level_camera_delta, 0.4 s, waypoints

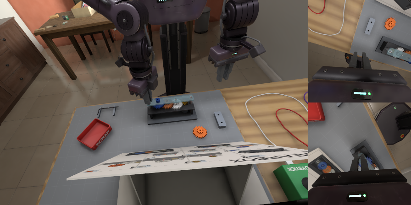R -79 410 379, -1 100 0, 46 0 89, 7. L 196 373 424, 0 100 0, -96 0 -29, 14. Base. Camera 523, -10 74 66, 99 14 0

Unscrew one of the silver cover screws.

R500500500500397500493 L500500500 B500500500
